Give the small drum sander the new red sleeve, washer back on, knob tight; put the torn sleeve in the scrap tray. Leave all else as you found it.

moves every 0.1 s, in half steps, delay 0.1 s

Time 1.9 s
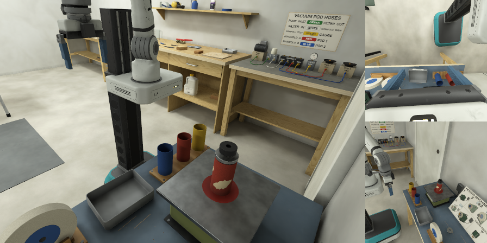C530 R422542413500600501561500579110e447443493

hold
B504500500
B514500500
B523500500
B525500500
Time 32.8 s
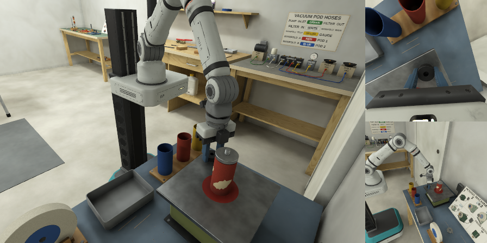C530 R525603375500600500589500545039e495478434

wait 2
R500502500500500500535
hold
R500504500
R500500500
R500478500
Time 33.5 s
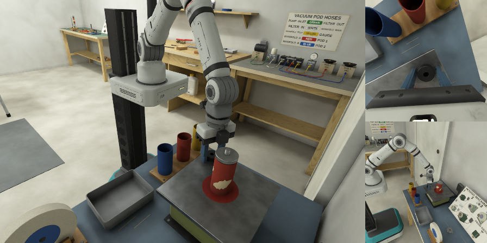C530 R525604375500600500589500545059e495479434

R500452500
R500424500
R500406500
R499394497
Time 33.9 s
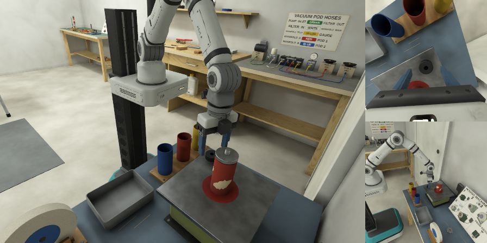C530 R525593375500600500589500545074e493474437

R499394490
R502404469500502500500
R505420445
R507448418500504500500
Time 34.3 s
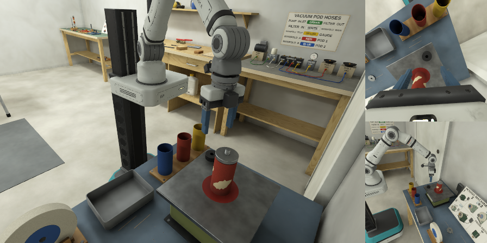C530 R525570369500600500590500544074e489467443

R509474403500506500500
R509498403500506500500
R508512416500506500500
R503528444
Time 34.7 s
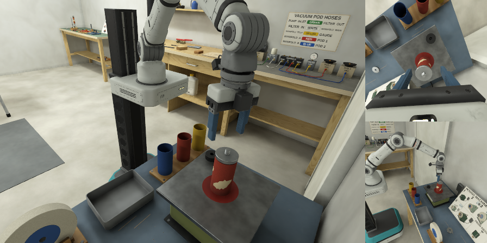C530 R527567352500600500591500541074e491476435

R503540472500502500500
R501544491
R501538498
R500524500
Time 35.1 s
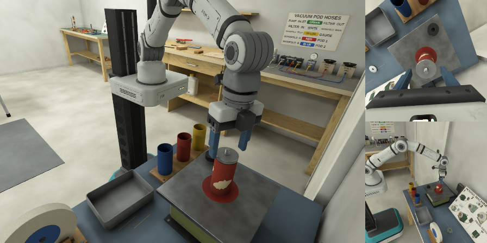C530 R527576347500600501592500539074e493486427

hold
R499500502
hold
R500500500500500500460
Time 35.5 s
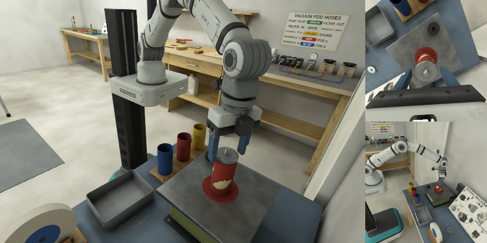C530 R527577347500600500592500540074e493486427

R500500500500500500460
R500500500500500500460
R500498500500500500460
R500498500500500500490
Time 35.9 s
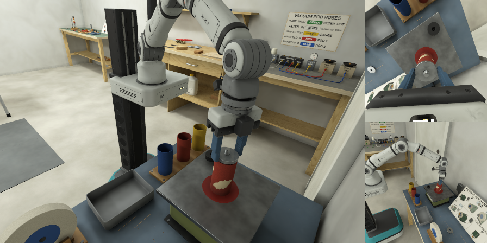C530 R527577347500600500592500540056e493486427

R500498500500500500490
R499496502500500500490
R499480502
R499462502
R496448500
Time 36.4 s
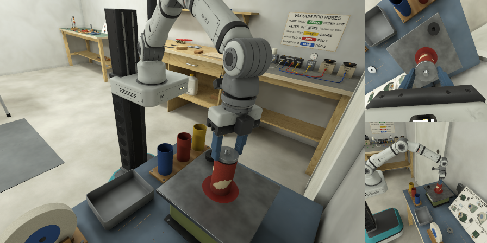C530 R527575347500600500592500540056e492484428

R485450498498502499500
R457462498500508500500
R428478496500512500500
R405496494500516500500
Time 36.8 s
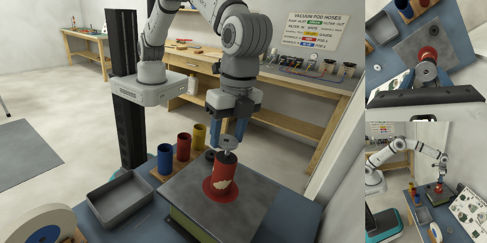C530 R521566346500600500593500536056e488480430

R401510494500518500500
R412536496500516500500
R429562494500512500500
R455588497
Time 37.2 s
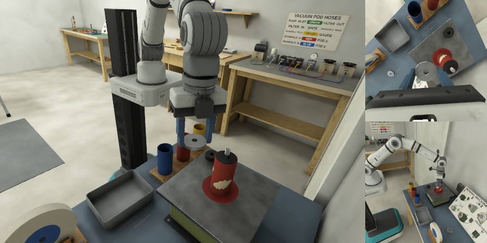C530 R504568346500600500596500526056e481477430

R480600498
R496604500
R500600500
R499586502500502500500
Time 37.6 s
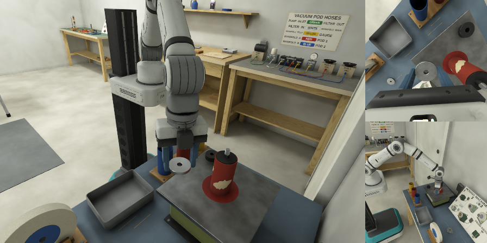C530 R499591345500600500597500524056e480486422

R499566502
R500544500
R500528500
R500512500
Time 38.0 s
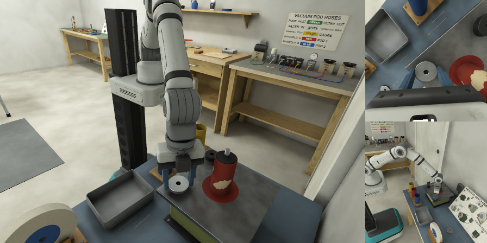C530 R498604345500600500597500523056e480492419

R500502500
hold
hold
R500500500500500500514
hold
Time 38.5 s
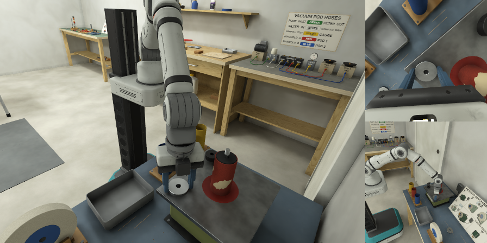C530 R498605345500600500597500523056e480492419

hold
R500498500
R500478500
R500454500
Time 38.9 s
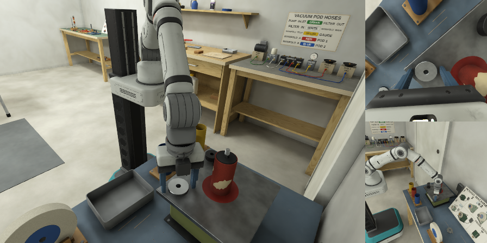C530 R498603345500600500597500523070e480491419

R500424500
R499406502
R502394501
R508394502500498500500
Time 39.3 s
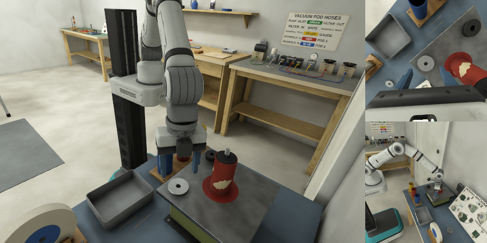C530 R499585345500600500597500523070e479482425

R528402503500494500500
R552414503500490500500
R577442504500488500500
R595470506500484500500
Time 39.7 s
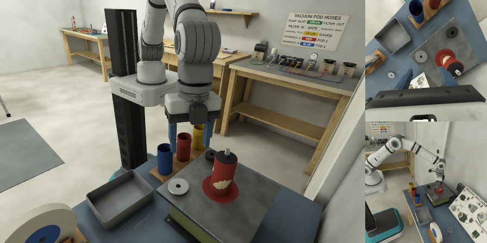C530 R508568346500600499596500529070e482477430

R601496507502484501500
R593510504500484500500
R561534504500490500500
R529554501
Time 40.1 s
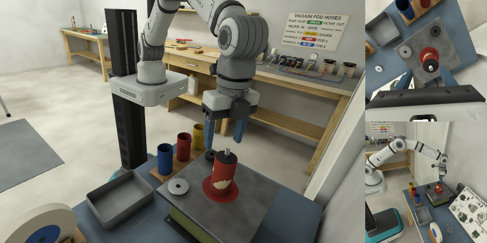C530 R526570347499600500592501539070e492483429

R507568500
R502568501
R499556502
R500540500
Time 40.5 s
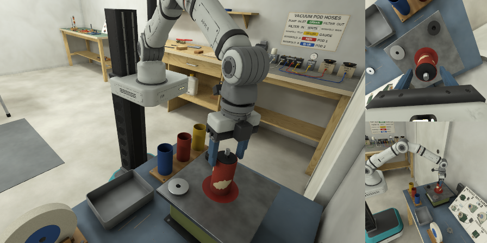C530 R527583347500600500592500539070e493488426

R500522500
hold
hold
R498498499500498500500
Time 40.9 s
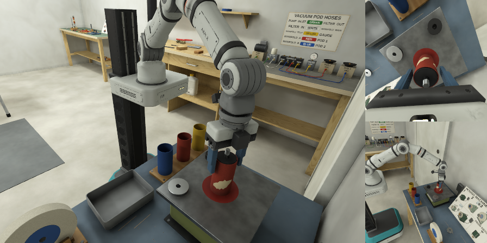C530 R527586347500600500592500539070e494489425

R498500499
hold
R499500502500500500497
hold
R500498500500500500497
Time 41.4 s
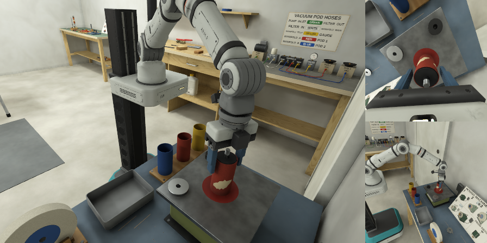C530 R527586347500600500592500540067e494489425

R500498500500500500497
hold
R500500500500500500497
hold
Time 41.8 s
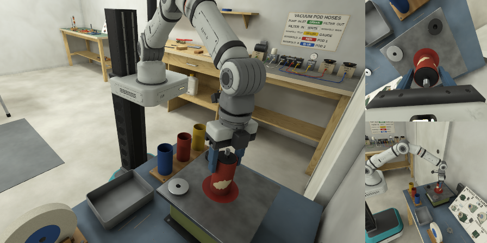C530 R527586347500600500592500540061e494489425

R500500500500500500497
hold
R500500500500500500497
hold
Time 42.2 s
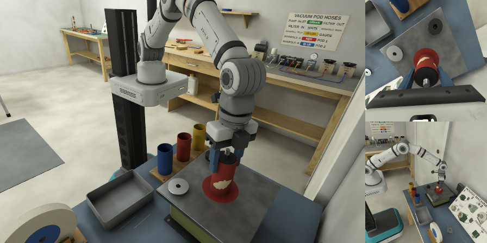C530 R527586347500600500592500540055e494489425

R500500500500500500497
hold
R500500500500500500497
R500496500
R499478502
R499456502
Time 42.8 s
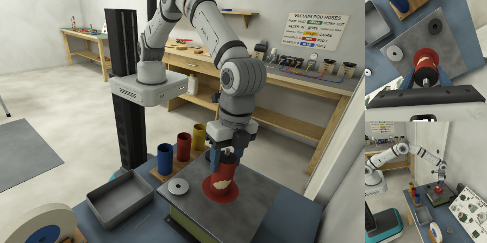C530 R527585347500600500592500540055e494489425

R499430502
R500416500
R500410500
R500410500
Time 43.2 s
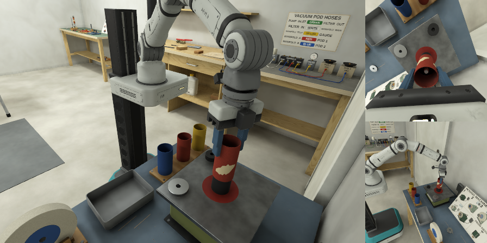C530 R527569347500600500592500540055e492483429

R500408500
R495412501
R474424505500496500500
R445440509500490500500
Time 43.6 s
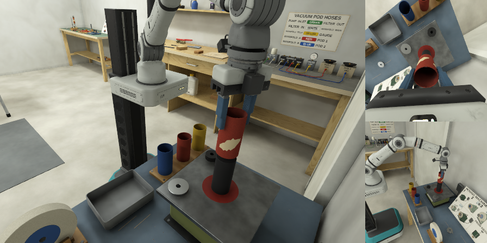C530 R525551347500600500591500541055e490478432

R416468512500486500500
R397494515500482500500
R389510517500480500500
R389512517500480500500
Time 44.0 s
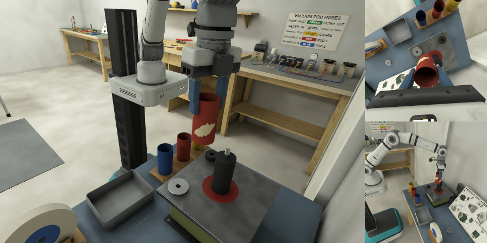C530 R506548350500600500586500551055e480469438

R389510517500482500500
R389510517502482501500
R390516516501480503500
R393522515499480502500
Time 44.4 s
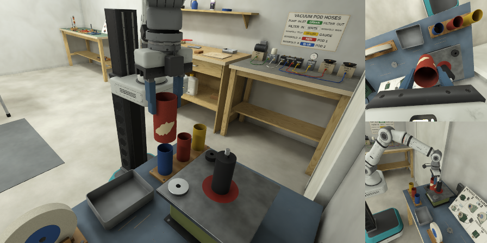C530 R483550354500600500578500563055e469464442

R397536515500482500500
R404548517500484500500
R416566512501486503500
R429580509499488502500
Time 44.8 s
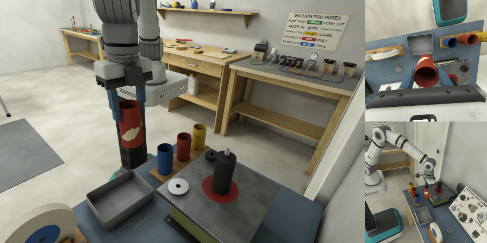C530 R463560357500600500570500572055e461463442

R448594509500490500500
R464602506500494500500
R479608504499496502500
R490610501
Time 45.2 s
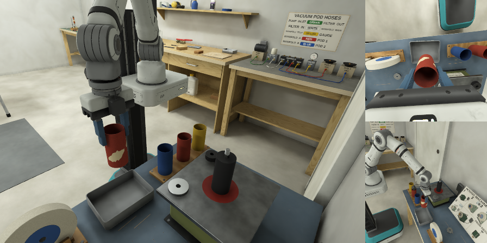C530 R455581358500600500566500575055e457469435

R497606501
R500598500
R500576500
R500548500500500500500
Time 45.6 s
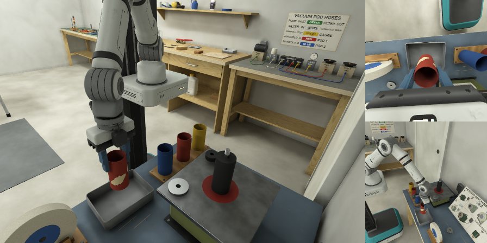C530 R454601358500600500565500576055e457478426

R500520500
R500506500
hold
hold
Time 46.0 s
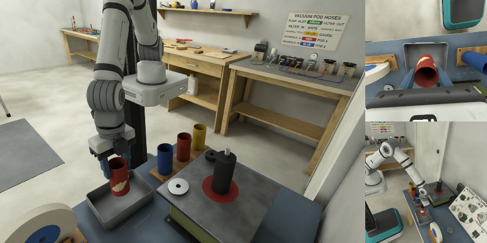C530 R454604358500600500565500576055e457480425

R500520500
R499540502
R500550500
R500546500
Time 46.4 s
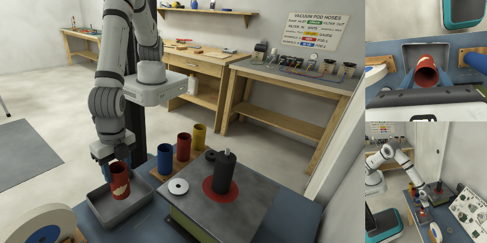C530 R454611358500600500565500576055e457484422

R500536500
R500528500
R500514500
hold
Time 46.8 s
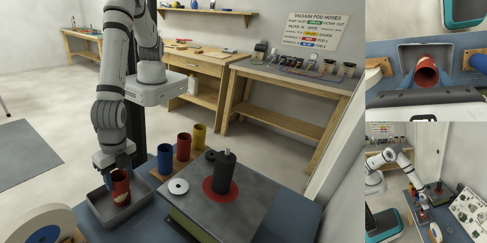C530 R454616358500600500565500576055e457487419

hold
R500500500
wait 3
R500502500500500500518
R500504500
R499504502500502500500
R500498500
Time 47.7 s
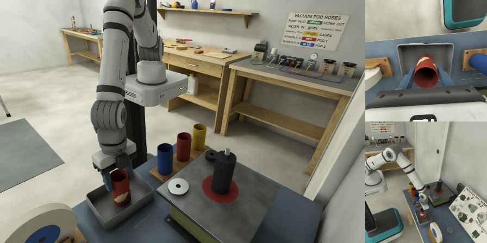C530 R454617358500600500566500575067e457487419

R500474500
R500448500500498500500
R504420505
R511408513
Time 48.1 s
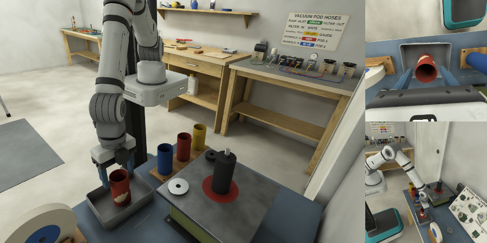C530 R455607358500600500565500576073e457481423

R535430539
R559464566
R573488581
R576496583
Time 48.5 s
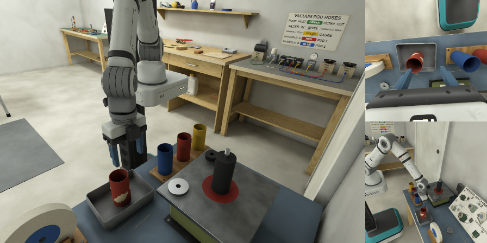C530 R465598370500600500565500576073e463470433

R576500583
R576500583
R575500585
R575500585
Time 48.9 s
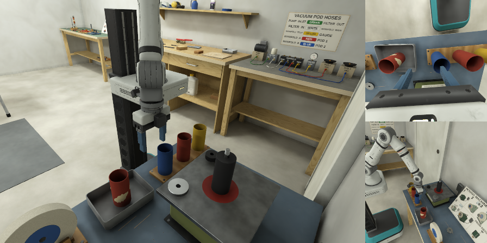C530 R481598387500600499565501576073e471464442

R575500585
R574500582
R567504575
R556512562
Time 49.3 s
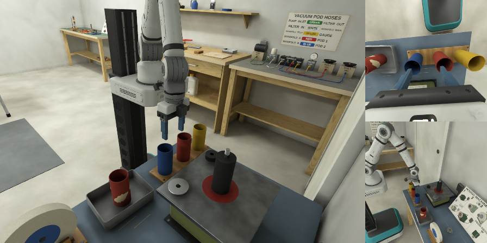C530 R496598404500600499565501576073e479459450

R536526538
R516534516
R502524504
hold
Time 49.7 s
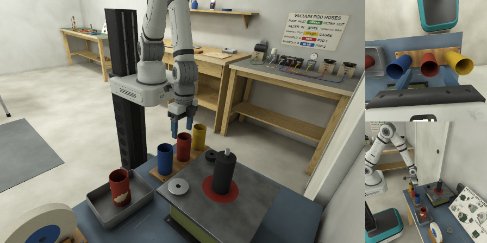C530 R500603409500600500565500576073e484462448

hold
hold
hold
R511512504
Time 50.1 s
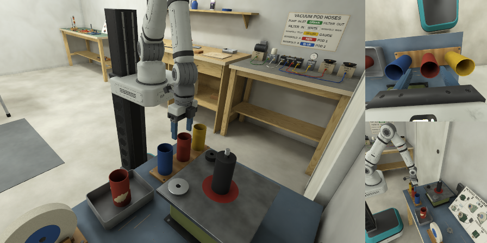C530 R500603409500600500565500576073e484462448

R520524510
R516536508
R505540503
R499540502
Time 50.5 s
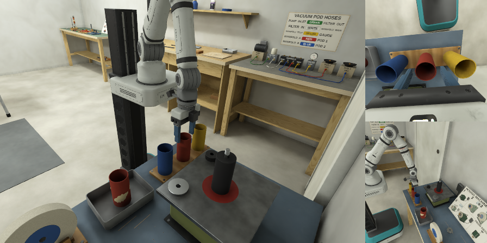C530 R503610410500600500565500576073e487466444

R500532500
R501518498
R500506500
hold
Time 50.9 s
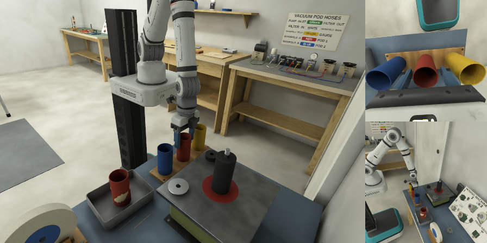C530 R503614410500600500565500576073e489469441

hold
R500500500500500500497
hold
hold
R500500500500500500497
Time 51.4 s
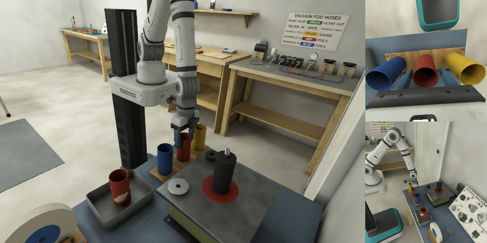C530 R503614410500600500565500576070e489469441

hold
R500500500500500500497
hold
R500498500500500500497
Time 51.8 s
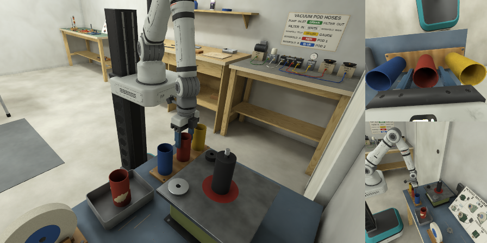C530 R503614410500600500565500576064e489469441

hold
R500500500500500500497
hold
R500500500500500500497
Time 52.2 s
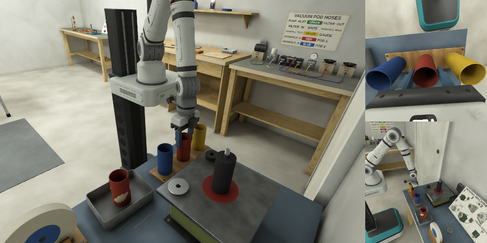C530 R503614410500600500565500576058e489469441

hold
R499500502500500500497
hold
R500498500500500500497
R500496500
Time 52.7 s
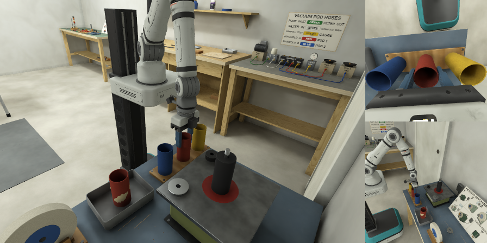C530 R503614410500600500565500576055e489469441

R500478500
R500454500
R499422502
R499402502
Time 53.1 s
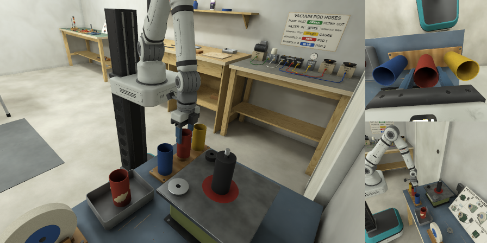C530 R503605410500600500565500576055e486463448

R500392500
R501390498
R503390495
R503390490500502500500
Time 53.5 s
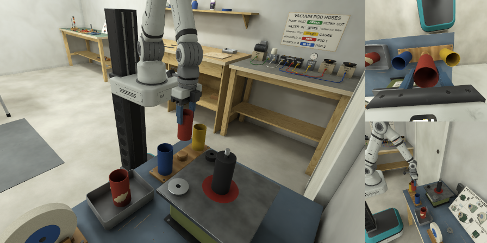C530 R503583410500600500565500576055e478452464

R506392483500504500500
R510394471500506500500
R516402458502510501500
R521410445502512501500
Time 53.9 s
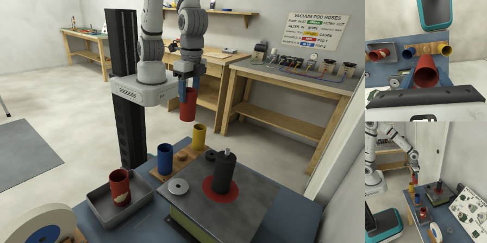C530 R505561404500600499569501573055e474447473

R529426429501514498500
R533442415501516498500
R536462405500520500500
R537476399500520500500
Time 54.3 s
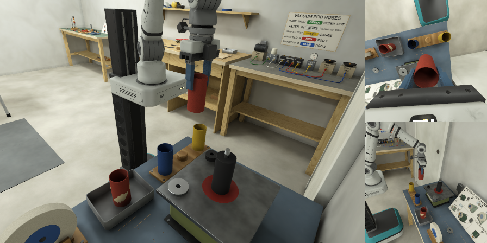C530 R512548388500600500577500564055e477451465

R538490397500520500500
R538498397500522500500
R539502395498522499500
R541500396498520499500
